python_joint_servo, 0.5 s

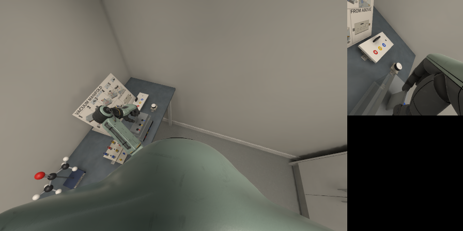R joints -53 17 105 -43 -109 42, 481 312 1047, -2 -22 -97, 97 -23 3, 19, tips 20 29 148, 21 81 150, 8 54 76, -14 51 67. Torso joints 784. Base. Camera 98 6 1749, 52 4 -86, 9 -100 0
arm.servo_j([-0.923, 0.303, 1.830, -0.749, -1.904, 0.739])
arm.gripper.move(0.019)
arm.move_thumb(0.020, 0.029, 0.148)
arm.move_index(0.021, 0.081, 0.150)
arm.move_middle(0.008, 0.054, 0.076)
arm.move_ring(-0.014, 0.051, 0.067)
torso.move(0.784)
base.move(0.000, 0.000, 0.000)

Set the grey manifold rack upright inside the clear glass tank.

arm.servo_j([-0.920, 0.302, 1.815, -0.740, -1.897, 0.746])
arm.gripper.move(0.004)
arm.move_thumb(0.024, 0.072, 0.131)
arm.move_index(0.028, 0.039, 0.131)
arm.move_middle(0.008, 0.053, 0.077)
